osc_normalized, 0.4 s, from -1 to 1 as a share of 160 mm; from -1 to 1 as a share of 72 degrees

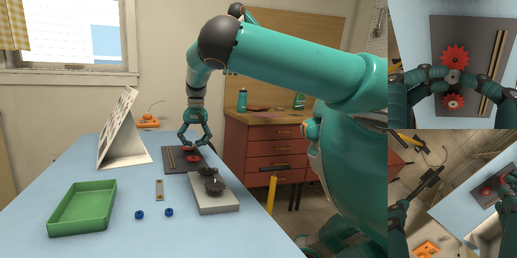R 478 -167 341, 0 0 -100, 0 100 0, 126, tips 0 -75 146, 12 74 147, -12 74 147. L 533 92 68, 0 0 -100, 81 58 0, 13, tips 0 18 130, 12 -12 131, -12 -12 131. Base. Camera 253 725 318, 40 -88 -26, -91 -42 3

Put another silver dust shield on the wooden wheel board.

[0.000, 0.000, 0.000, 0.000, 0.000, 0.000, -1.00, 0.000, 0.000, 0.000, 0.000, 0.000, 0.000, 0.000, 0.000, 0.000, 0.046, -0.061, -0.117, 0.000, 0.000, 0.000, 1.00, 0.000, 0.000, 0.000, 0.000, 0.000, 0.000, 0.000, 0.000, 0.000, 0.000, 0.000, 0.000]
